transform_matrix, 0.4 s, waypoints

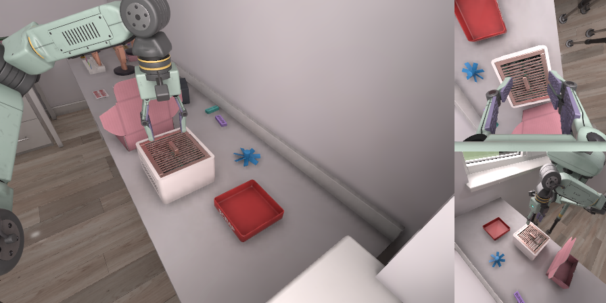R 623 14 202, 0 0 -100, -90 43 0, 66. Camera 391 -431 534, 54 54 -64, 72 -69 2
matrix: -0.426 -0.905 -0.003 0.623 -0.905 0.426 -0.001 0.014 0.002 0.002 -1.000 0.202; gripper: 0.066

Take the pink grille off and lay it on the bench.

matrix: -0.169 -0.986 -0.002 0.656 -0.986 0.169 0.005 0.048 -0.004 0.003 -1.000 0.190
